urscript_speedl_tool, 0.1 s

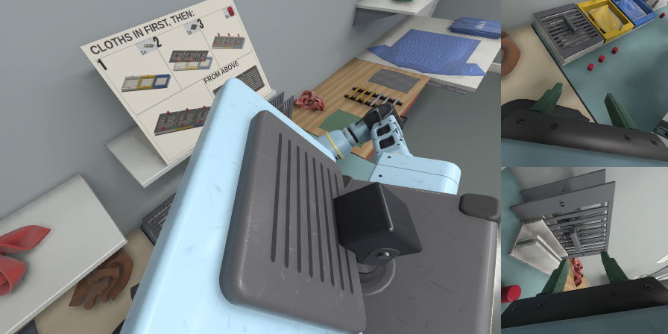R 114 699 792, -19 0 98, -1 -100 0, 59. L -269 667 133, -1 75 66, 100 -1 2, 79. Base. Camera 821, -7 76 65, 100 9 0

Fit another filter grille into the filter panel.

speedl(in_tool([0.001, -0.010, 0.028, 0.00, 0.00, 0.00]), a=5) # right
rq_move(117) # right
speedl(in_tool([0.000, 0.000, 0.000, 0.00, 0.00, 0.00]), a=5) # left
rq_move(71) # left
set_base([0.000, 0.000, 0.00])
